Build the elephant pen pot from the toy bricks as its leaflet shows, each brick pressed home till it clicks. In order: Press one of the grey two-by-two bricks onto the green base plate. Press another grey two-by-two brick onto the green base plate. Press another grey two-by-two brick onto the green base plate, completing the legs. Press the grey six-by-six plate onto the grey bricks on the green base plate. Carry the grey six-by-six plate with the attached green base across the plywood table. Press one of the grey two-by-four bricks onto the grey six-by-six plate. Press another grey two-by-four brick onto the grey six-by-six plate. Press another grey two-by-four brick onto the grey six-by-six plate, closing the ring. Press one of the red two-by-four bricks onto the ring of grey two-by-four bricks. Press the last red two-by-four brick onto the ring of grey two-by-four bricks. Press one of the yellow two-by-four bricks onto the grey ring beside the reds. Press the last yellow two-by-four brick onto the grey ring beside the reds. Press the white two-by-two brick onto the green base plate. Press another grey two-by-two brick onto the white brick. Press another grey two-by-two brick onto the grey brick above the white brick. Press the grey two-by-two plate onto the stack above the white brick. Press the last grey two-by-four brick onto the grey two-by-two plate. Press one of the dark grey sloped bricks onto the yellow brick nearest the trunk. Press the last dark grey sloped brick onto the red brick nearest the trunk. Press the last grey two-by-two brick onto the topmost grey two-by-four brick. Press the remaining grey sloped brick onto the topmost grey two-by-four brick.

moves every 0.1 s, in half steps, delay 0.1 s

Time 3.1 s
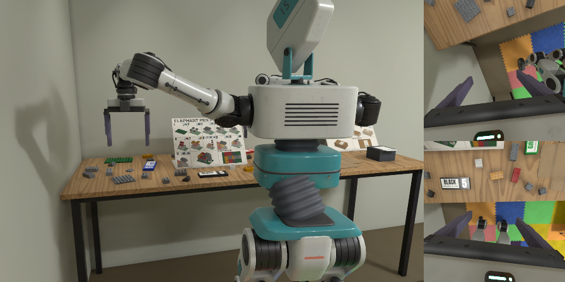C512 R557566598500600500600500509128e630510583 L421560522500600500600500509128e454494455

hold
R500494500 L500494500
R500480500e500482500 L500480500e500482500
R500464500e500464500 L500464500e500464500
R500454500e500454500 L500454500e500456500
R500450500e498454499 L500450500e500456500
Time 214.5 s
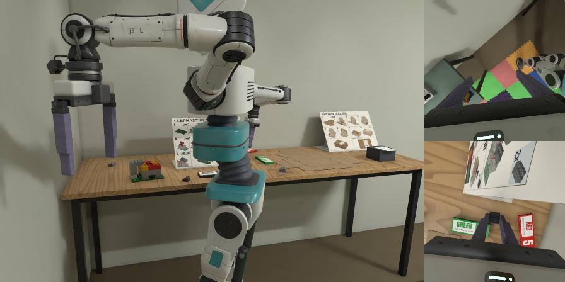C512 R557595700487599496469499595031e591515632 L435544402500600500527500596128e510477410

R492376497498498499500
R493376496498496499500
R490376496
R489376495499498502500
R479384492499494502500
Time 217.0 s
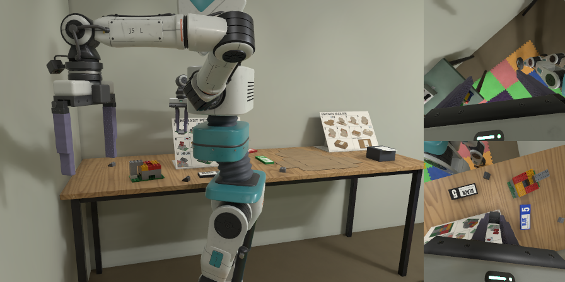C512 R459566638498599486401500514031e527513672 L435544402500600500527500596128e510478410

R415538418499468502500
R418536417499468502500
R420536414501468503500
R420538414501468503500
R422540413499468502500
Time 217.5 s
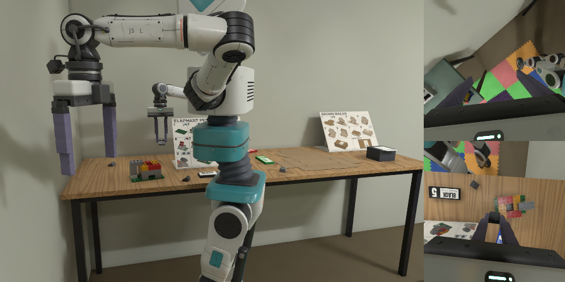C512 R434577613503599486402501480031e492523664 L435544402500600500527500596128e510478410

R428542419499472502500
R449544442501480503500e445512453
R471540467499488502500e472510473
R487528487
R498520496
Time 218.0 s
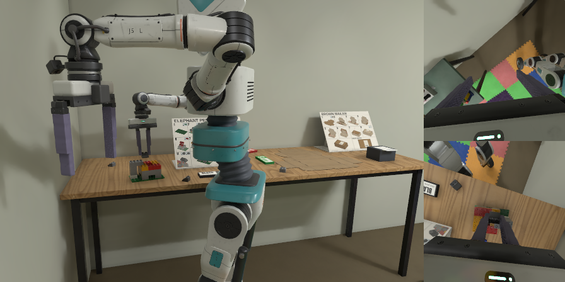C512 R419587595506599488409501460031e473528650 L435544402500600500527500596128e510478410

hold
hold
hold
R502522501502498501500
R499542502
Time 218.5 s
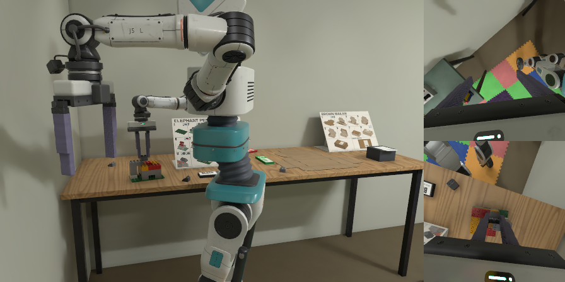C512 R418591594506599487409500459031e473530649 L435544402500600500527500596128e510478410

R499534502
R498516503
R499508502
R500506500
hold
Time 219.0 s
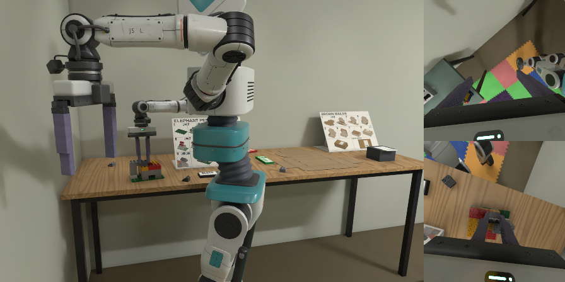C512 R417598595505599488409500458031e473532649 L435544402500600500527500596128e510478410

R500506500
R500514500
R501522498
R501522498
hold
hold
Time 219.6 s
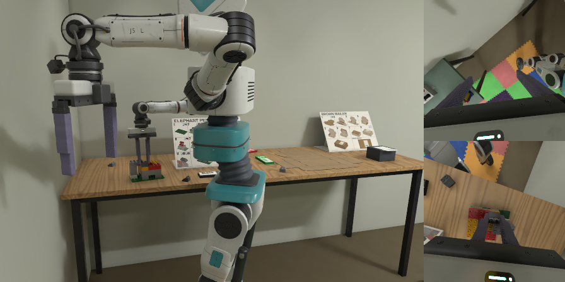C512 R417599595505599488409500458031e473533648 L435544402500600500527500596128e510478410

R502510501
R502504501500500500513
R500502500
hold
hold
R500494500
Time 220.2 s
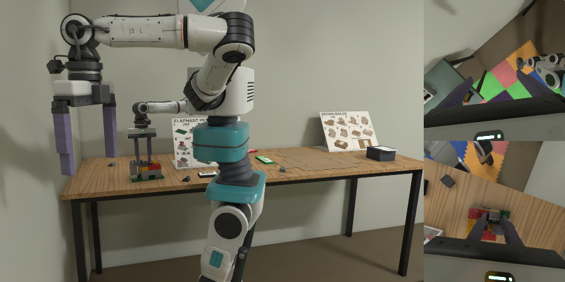C512 R417599595505599488409500458044e473533649 L435544402500600500527500596128e510478410

R500472500
R509450501500496500508
R550458499503478502500
R595480496505458503500
R614510496507448504500
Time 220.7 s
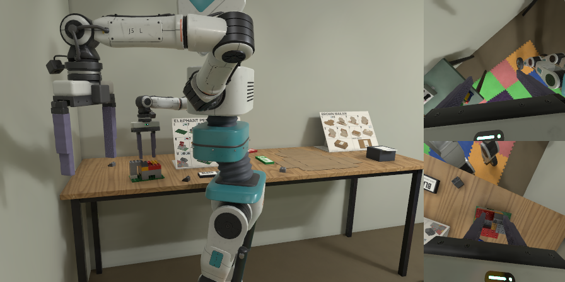C512 R425591594505599490415499448052e475530651 L435544402500600500527500596128e510478410

R616534496507446504492
R616546496507446504500e550506529
R614548496505446503500e551510525
R610552494504448505510e549518517
R599556494504454505500
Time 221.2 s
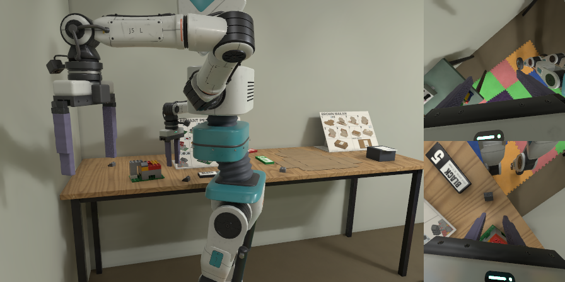C512 R456601593502600499451500413044e489532660 L435544402500600500527500596128e510478410

R564546496502470504508
R530532498500486500500
R510516499
hold
R500500500500500500500
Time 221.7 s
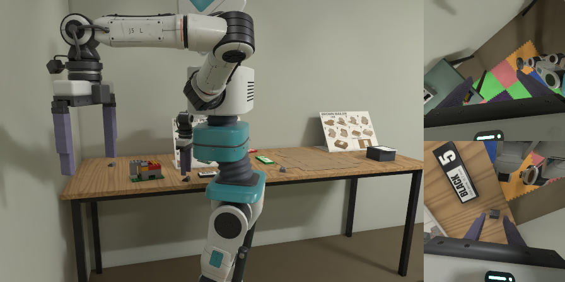C512 R469610592500600500469500405052e497536662 L435544402500600500527500596128e510478410

hold
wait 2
R497520501
R497536501500502500500
R498534499
R500522500500500500460
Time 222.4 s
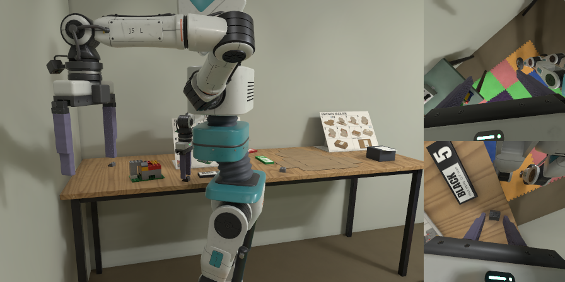C512 R468615593500600500469500405052e497538661 L435544402500600500527500596128e510478410

R500512500500500500460
R500502500500500500460
hold
R500500500499500502466
hold
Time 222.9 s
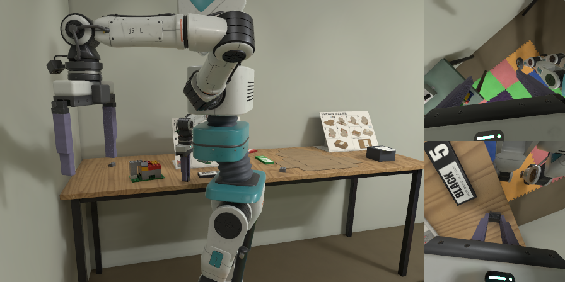C512 R468617592500600500469500405031e497539661 L435544402500600500527500596128e510478410

R500498500
R500486500
R493470503500502500500
R466448509501514498500
R436430519501526498500
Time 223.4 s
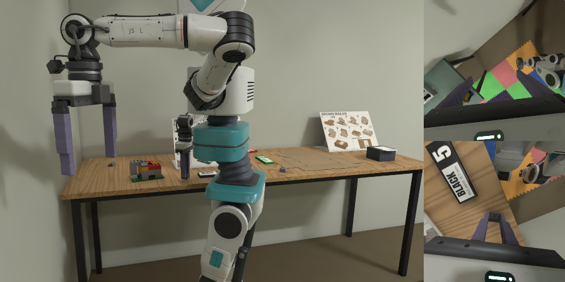C512 R468614593499600500468499405031e497538662 L435544402500600500527500596128e510478410

R416430525500534500500
R409436528500536500500
R406442528500538500500
R402448528500540500500
R396460529502542501500
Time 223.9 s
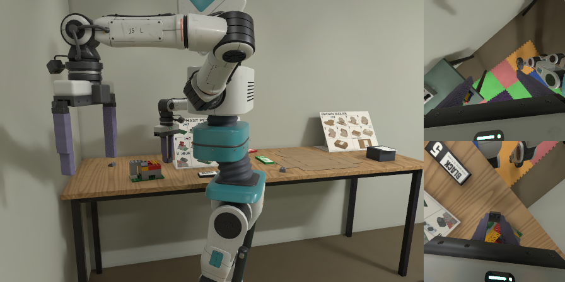C512 R443594600500600500437500422031e489530661 L435544402500600500527500596128e510478410

R393472531502544501500
R391478533501544503500
R397484532501542503500e454484471
R421500524501532503500
R450518516501520503500
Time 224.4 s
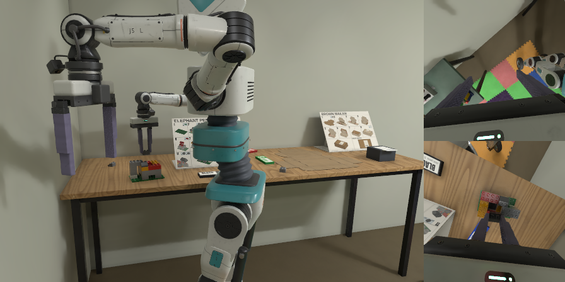C512 R417588608501600499413501450031e476526653 L435544402500600500527500596128e510478410

R477522509
R493516503502502501500
R499510502
R500504500
hold
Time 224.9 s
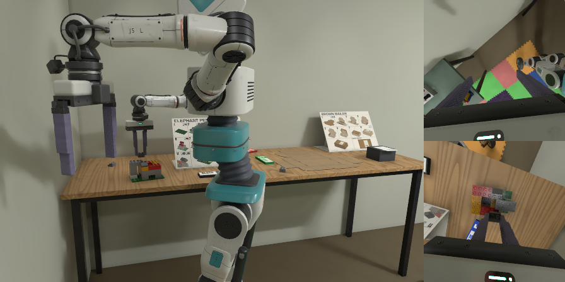C512 R410591610500600500409500458031e473527651 L435544402500600500527500596128e510478410

hold
R503508499
R503518499
R503526499
R502528501
R500520500
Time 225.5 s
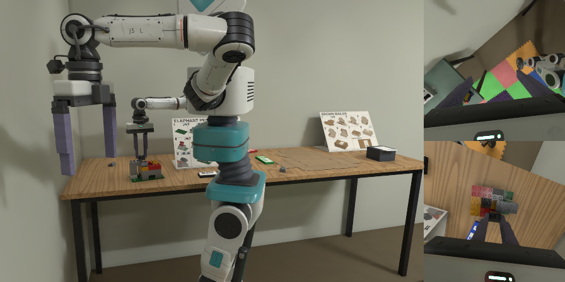C512 R411595610500600500409500458031e474529650 L435544402500600500527500596128e510478410

R499512497
R502508497
R501506498
R500504500
R500504500
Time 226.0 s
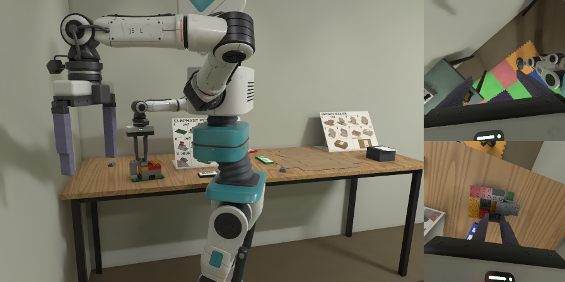C512 R411598609500600500409500458031e474530650 L435544402500600500527500596128e510478410

R500512500
R500522500
R500522500
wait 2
R502510501
R500504500498500499513
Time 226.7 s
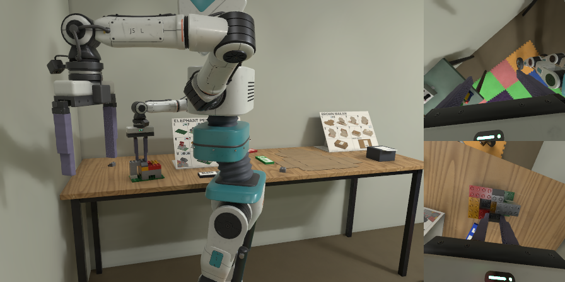C512 R411599609500600500409500458031e474531650 L435544402500600500527500596128e510478410

R500502500
hold
hold
R500496500
R501472498
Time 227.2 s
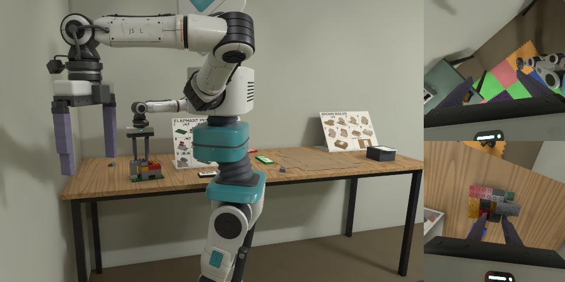C512 R411600609500600499409500458044e474531650 L435544402500600500527500596128e510478410

R506448502500500500508
R541450510500496500500
R578464519500490500500
R598478524500488500500
R603490525501488498500e578482552
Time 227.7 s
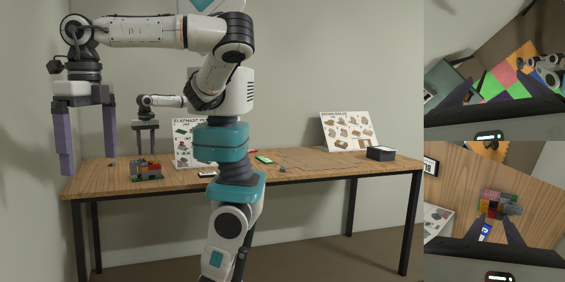C512 R420590611500600499411500455052e480527656 L435544402500600500527500596128e510478410

R604506523501488498500
R593514521499488497500
R558512513499492497500
R521506504
hold
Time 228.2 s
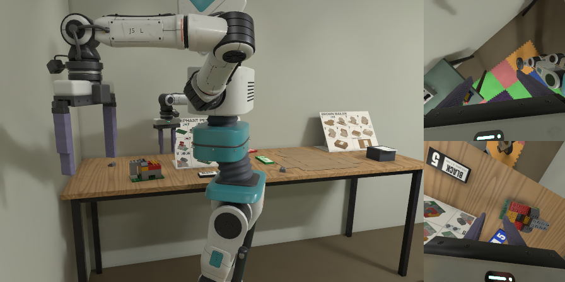C512 R444590617500600500416500446052e500524667 L435544402500600500527500596128e510478410

hold
B500500501
B500500508
B500500520
R498500499 L501500498 B500500535
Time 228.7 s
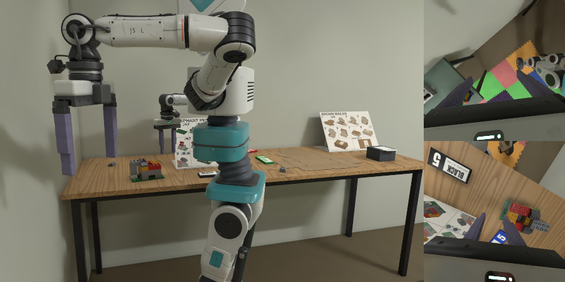C512 R443590616500600500416500445052e499524667 L436544401500600500526500597128e511478409

B500500548
R498498499 L504500498 B500500559
B500500566
R499500497 B500500571
B500500572
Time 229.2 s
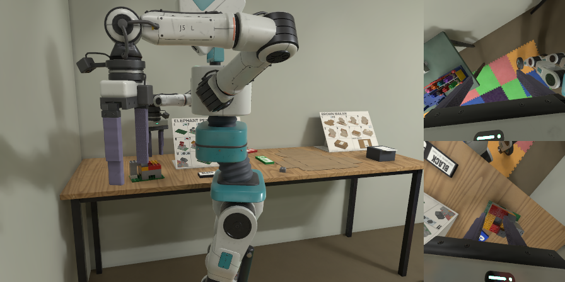C512 R428590600500600500428500430052e473524660 L463544387500600500507500600128e535478410

B500500570
B500500564
B500500557
R499500502 B500500546
B500500533
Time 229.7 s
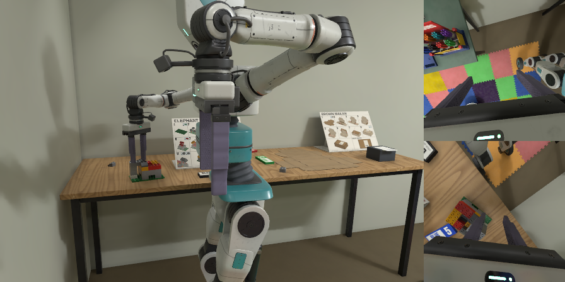C512 R415590574501600500448500415052e443525644 L502544378500600500481500598128e566478418

R501500503 L497500501 B500500519
hold
L497500501
hold
hold
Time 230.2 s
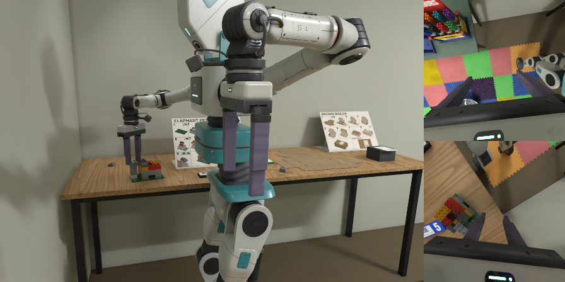C512 R412590568500600500454500411052e436524639 L512544377500600500475500597128e573478421

hold
L500500500 B499500500
B495500500
B489500500
B481500500
B474500500
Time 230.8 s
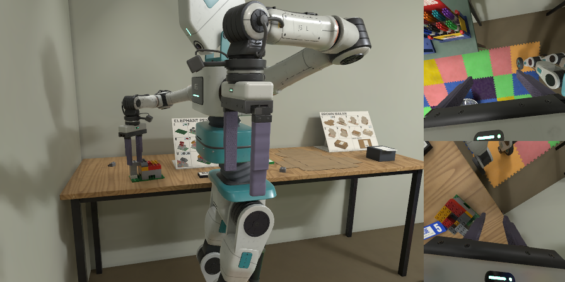C512 R414591568501600500454500411052e438524640 L514544378500600500475500597128e575478422

B468500500
B462500500
B456500500
B451500500
B447500500
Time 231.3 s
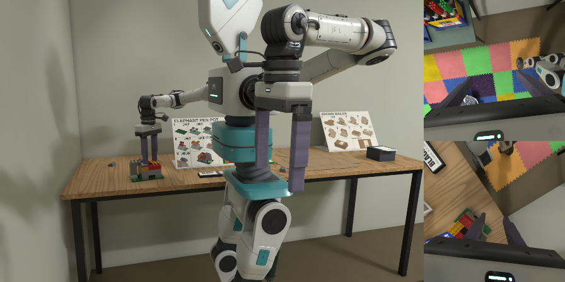C512 R432591573501600500454500411052e456524644 L532544382500600500475500597128e593478426

B442500500
B438500500
B435500500
B433500500
B431500500
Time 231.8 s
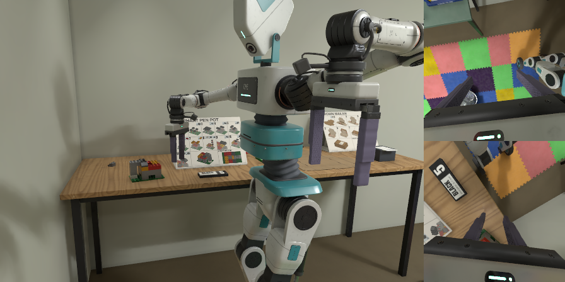C512 R464590581500600500454500411052e488524652 L564544390500600500475500597128e625478434

B429500500
B429500500
B429500500
B429500500
B431500500
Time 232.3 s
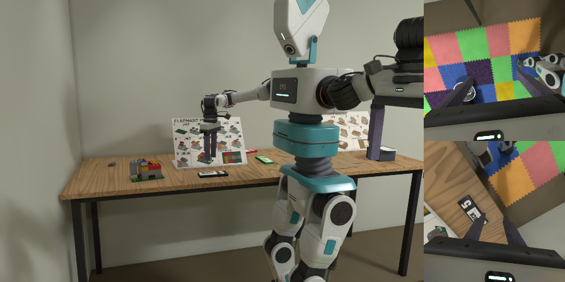C512 R502590591500600500454500411052e525524662 L602544400500600500475500597128e662478444

B433500500
B435500500
B438500500
B443500500
B447500501
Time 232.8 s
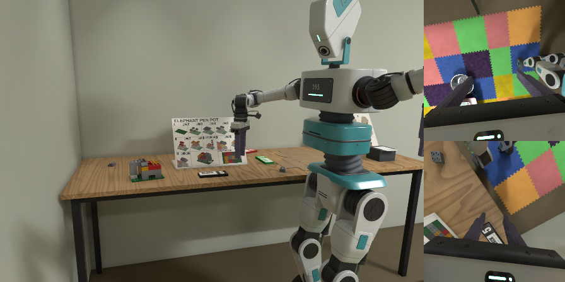C512 R538590600500600500454500411052e561524671 L637544409500600500475500597128e698478453

B452500501
B457500500
B463500499
B469500500
B475500500
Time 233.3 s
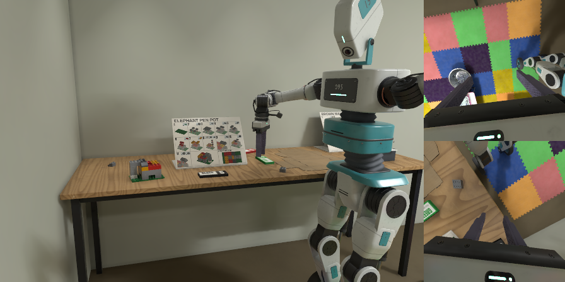C512 R563590606500600500454500411052e586524678 L662544416500600500475500597128e723478460

B481500500
B488500500
hold
hold
hold
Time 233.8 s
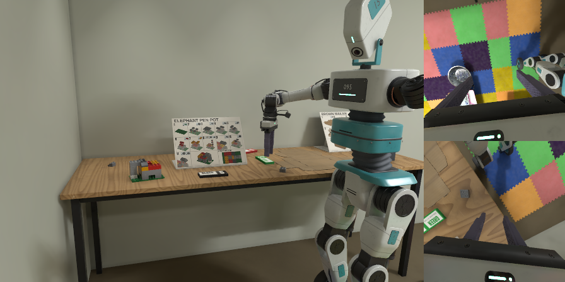C512 R571590609500600500454500411052e595524680 L671544418500600500475500597128e732478462

hold
hold
hold
hold
R522504518500496500500
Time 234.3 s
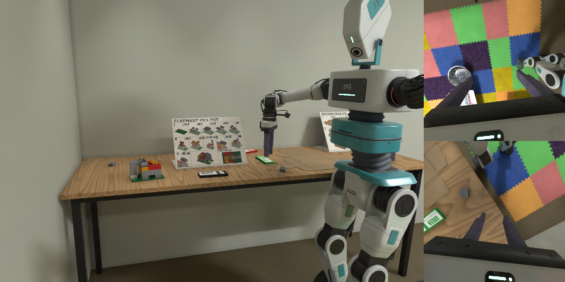C512 R571590608500600500454500411052e594524680 L671544418500600500475500597128e731478462

R544510539500494500500
R555524551500492500500
R558538554500490500500
R560544555500490500500
R560544555500492500500
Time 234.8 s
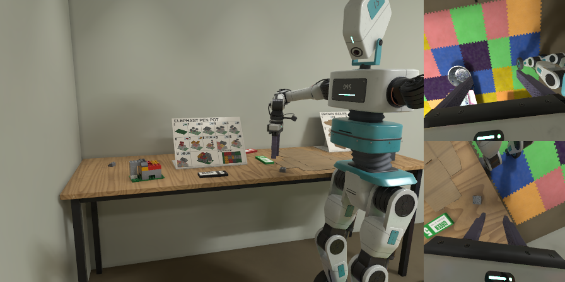C512 R582595618500600500459500409052e605523690 L671544418500600500475500597128e732478462

R557548552500492500500
R551550547501492498500
R535542531501494498500
R518528516
R507514507
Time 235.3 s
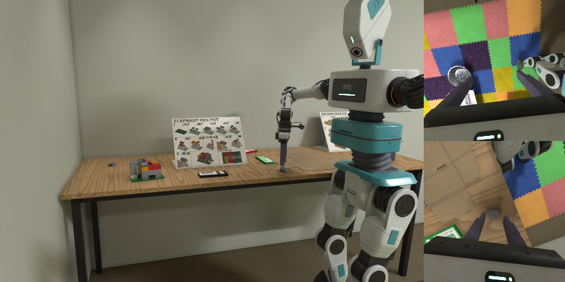C512 R596609631500600500467500406052e619519699 L671544418500600500475500597128e732478462

hold
hold
hold
R497518498
R494536498
R497534498
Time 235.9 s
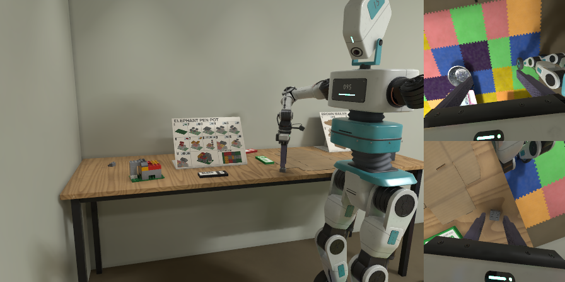C512 R596611632500600500466500406052e619519699 L671544418500600500475500597128e732478462

R498522499499500502460
R500510500500500500460
R500502500500500500460
hold
R500500500500500500462
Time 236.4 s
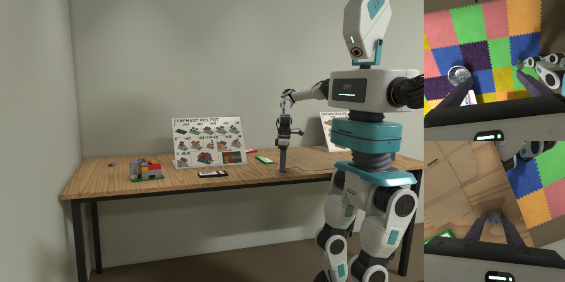C512 R596617632500600500466500406049e617522698 L671544418500600500475500597128e732478462

hold
R500498500
R500486500
R498470503500496500500
R482444517500472500500
R466422531500446500500
